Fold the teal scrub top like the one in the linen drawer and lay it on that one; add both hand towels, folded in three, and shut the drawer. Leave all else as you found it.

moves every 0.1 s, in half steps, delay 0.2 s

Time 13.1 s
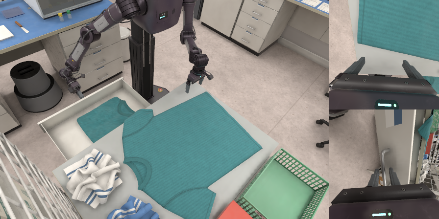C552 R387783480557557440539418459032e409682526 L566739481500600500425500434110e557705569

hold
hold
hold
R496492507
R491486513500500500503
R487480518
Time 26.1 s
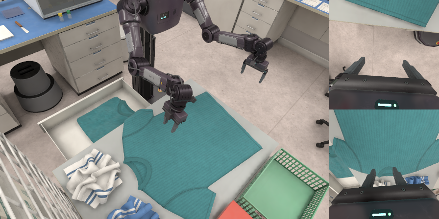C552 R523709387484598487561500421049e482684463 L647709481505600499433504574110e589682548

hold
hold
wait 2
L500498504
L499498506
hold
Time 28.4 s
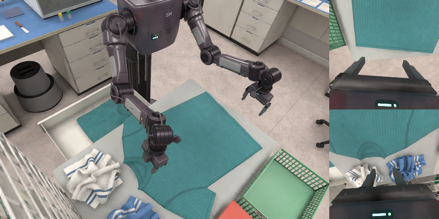C552 R501710335483598489555500417049e465684415 L632710421500600501445500583110e579682491

hold
hold
hold
hold
hold
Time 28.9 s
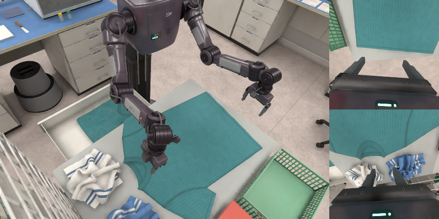C552 R501709337483598489555500416049e466684416 L633709422500600500445500583110e580681491

hold
hold
hold
R501502503 L499502502
R499510502e506508496 L499510502e504506495
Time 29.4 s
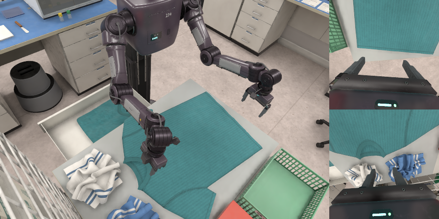C552 R501709336483598489555500416049e466684415 L632709422500600500445500583110e579681491

R499524502e506522496 L499524502e504520495
R499536502e505534498 L500538504e504532497
R501546503e506538501 L500548504e503536499
R500546504e504538500 L500548504e503536499
R500540504e505536498 L499540502e504534497
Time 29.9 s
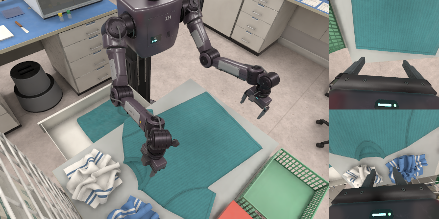C552 R501716336483598489555500416049e466692416 L632717422500600500445500583110e579689491

R498536504e506536496 L499536502e504532495
R498536504e506534496 L499536502e503532495
R499534502e506534496 L499536502e503532495
R499536502e506534496 L499538502e504534497
R501538503e506536496 L500538504e504534497
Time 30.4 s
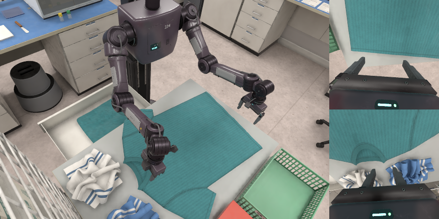C552 R501728336483598489555500417049e466703416 L632728422500600500445500583110e579700491

R499538502e506536496 L500538504e502534496
R498536504e506536496 L498536504e503534495
R498530504e504534495 L499530502e504532495
R501518503e505524494 L499518502e505522494
R501504503
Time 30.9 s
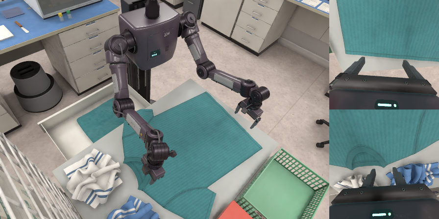C552 R501739336483598489555500416049e466714416 L632739422500600500445500583110e579711491

hold
hold
hold
hold
R506508492500500500503 L507508495500500500491
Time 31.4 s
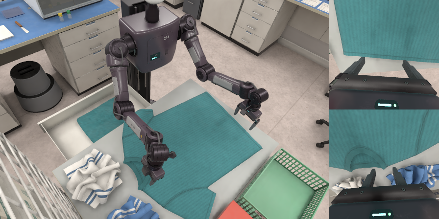C552 R501740336483598489555500416049e466715415 L632741422500600500445500583110e579712491

R511516481500500500505 L517518484500500500475
R516524472 L525528477
R520528468500500500507 L528532474500500500460
R519530471 L526532475
R516528477 L519530478498502499463
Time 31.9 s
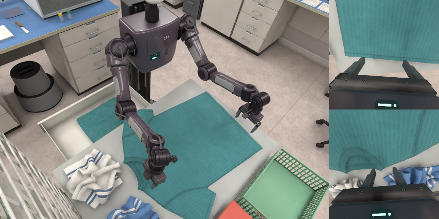C552 R504745331482598489555501416056e471711413 L637746417500600501445499583102e583706488

R510526485498500499500 L513526486
R506524492 L507524495
R503524499 L503524499
R502522501498500499503 L502524501
R500522500 L498522504
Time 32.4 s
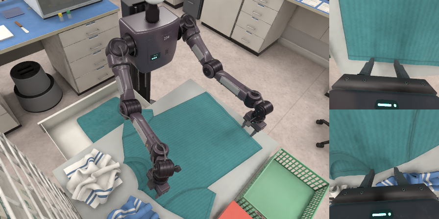C552 R507753325483598489555500416056e476707412 L641754412500600500446500584058e586698485

R501520503 L498518504
R500514504 L498514504
R498508504 L498508504
R499504502500500500497
hold
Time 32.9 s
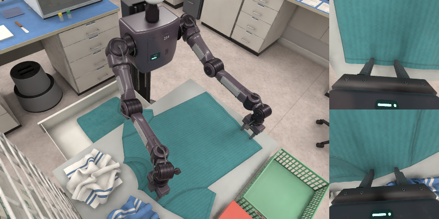C552 R508758325483598488555499416059e477707412 L642758412500600500446500584058e587696484

hold
R499504502499500502509
hold
R499504502500500500500
hold
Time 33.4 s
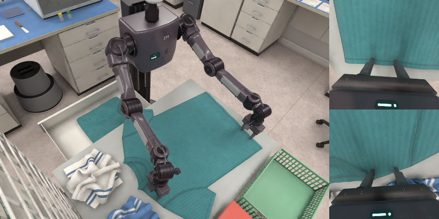C552 R508758325482598489555500416056e477707412 L642758412500600500446500584058e587695484

hold
hold
R499504502500500500492 L497508505500500500492
R499504502500500500490 L497506505500500500490
R499504502500500500490 L497506505499500502490
hold
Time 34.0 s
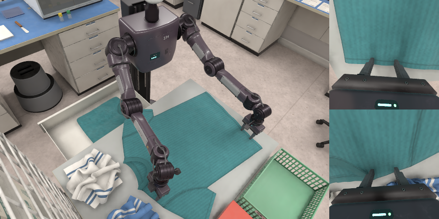C552 R508758325483598489555500416058e477707412 L642758412500600500446500584058e587696484

R499504502500500500490 L496506505500500500495
hold
hold
hold
hold
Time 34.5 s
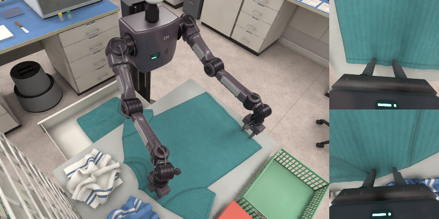C552 R508758325483598489555500416048e477706412 L642758412500600500445500584048e587696484

R498504504500500500492 L496506505500500500492
hold
hold
R496504503499500502494 L497506505501500503494
hold
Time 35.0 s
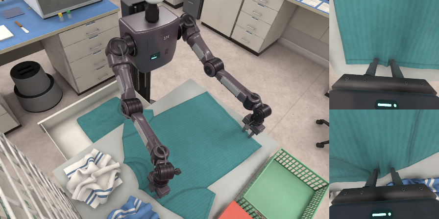C552 R508758325483598489555500416037e477707412 L642758412501600500445500584037e587696484

L495506506500500500500
hold
R496504503500500500492 L495506506500500500493
hold
hold
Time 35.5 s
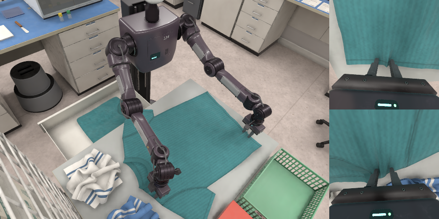C552 R508758325482598489555500416026e477707412 L642758411500600500445500584026e587696484

hold
R498504504500500500494 L496506507502500501493
hold
hold
hold
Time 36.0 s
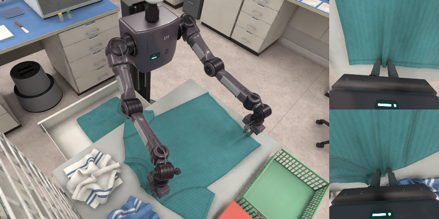C552 R508758325483598489555500416020e477707412 L642758412500600500445500584019e587695484

R497504501500500500492 L496506505499500502493
hold
hold
hold
R498504504499500502494 L496506507500500500494
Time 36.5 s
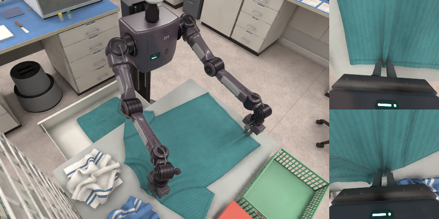C552 R508758325483598489555500416013e477707412 L642758411500600500445500584013e587695484

R498504504499500502494 L496506507500500500494
hold
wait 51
R497498501 L496500505
R497490501 L495492506
R499480502 L497482505500502500495
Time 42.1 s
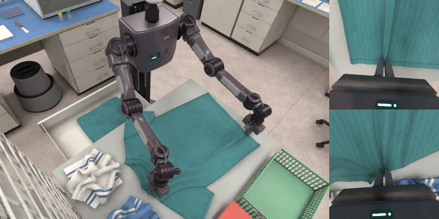C552 R508758325482598489555500416005e477707412 L642758412500600500445500584004e587696484

R498470504 L497474505
R497466505 L497468505500500500500
R498468504 L496468507
R498470504 L497468505
R497470501 L497474505
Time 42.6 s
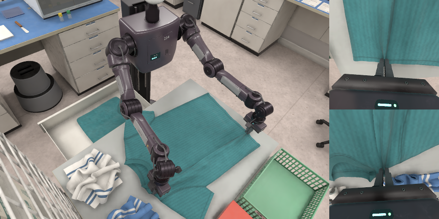C552 R508752325482598489555500416005e476707411 L642752412500600500446500584003e587697485

R497476501 L498478504
R499484502 L498482504
R498492504
hold
R498498504
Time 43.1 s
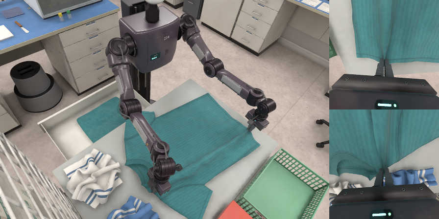C552 R508747325482598489555500416005e475706411 L642747412500600500446500584003e587697485

hold
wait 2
L496498505
R496498503
hold
hold
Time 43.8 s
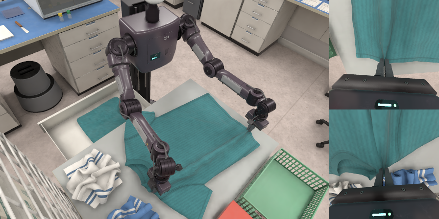C552 R508747325482598489555500416005e475706411 L641747412500600500446500584003e587697485

hold
hold
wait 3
L497504505
L497514505
L497524505
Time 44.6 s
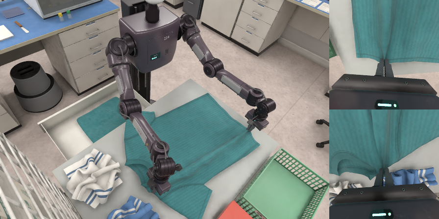C552 R507747325482598489555500416005e475706411 L641747412500600500446500584003e587697485

L498528504
L498530504
L497528505
L497522505
L497514505
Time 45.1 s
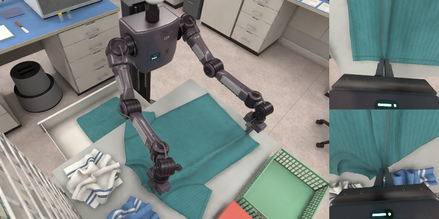C552 R507747325482598489555500416005e475706411 L641755412500600500446499584003e587697485

hold
L496500505
hold
hold
hold
hold
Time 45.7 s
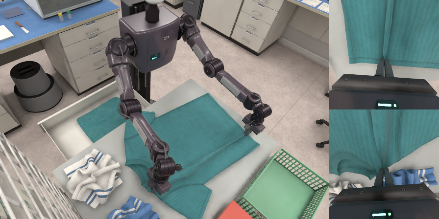C552 R507747325482598489555500416005e475706411 L641758412500600500446500584003e587697485

L497498505500500500540
L497500505500500500540
L497500505500500500540
L497500505500500500540
L497498505500500500539
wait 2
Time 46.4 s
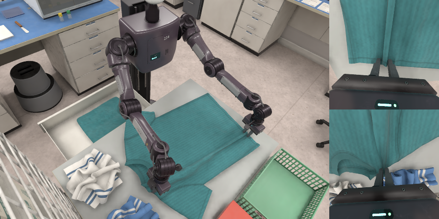C552 R507747325482598489555500416005e475706411 L642758412500600500446499584036e587696484

hold
hold
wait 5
L495498506
hold
hold
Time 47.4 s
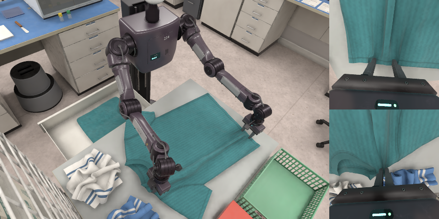C552 R507747325482598489555500416005e475706411 L642758412500600500446499584046e587697485

hold
L496490507500492500500
L496480507500482500500
L496472505499474502500
L496470505499470502500
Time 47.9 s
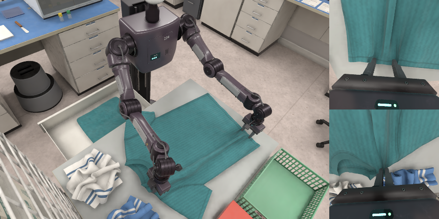C552 R507747325482598489555500416005e475706411 L641756412500600501440499580046e587698485

L497480505500466500500
L497492505500466500500
L496498505501466503500
L496498505501466503500
L497496505500466500500
